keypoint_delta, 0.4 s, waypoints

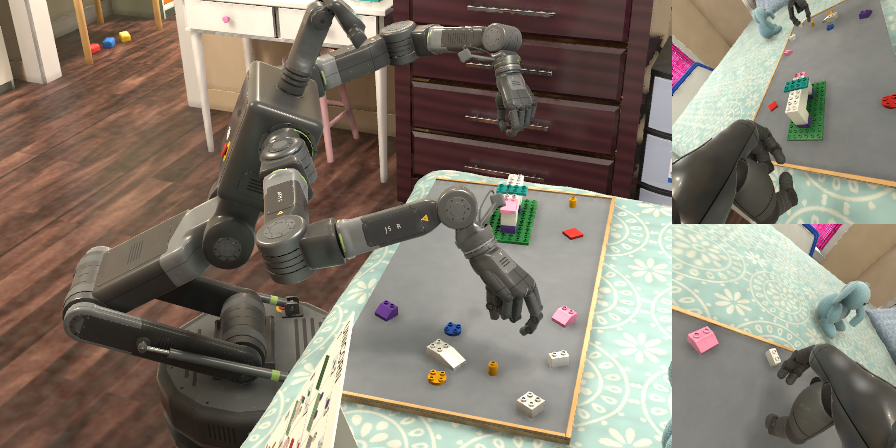R 255 920 1270, 0 100 1, 76 1 -65, 46, tips 15 16 125, 23 78 125, 6 78 125, -10 40 66, -21 39 59. L 354 865 1924, -8 100 -2, -29 0 96, 3, tips 18 -34 106, 18 -61 108, 7 -43 74, -10 -40 66, -22 -39 60. Base. Camera 1000, -3 49 87, 100 5 0

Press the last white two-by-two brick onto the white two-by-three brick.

R509518359507500509496499485t500500500i500500500m500500500r500500500l500500500 L501501500501500496498500504t500500500i500500499m500500500r500500500l500499499
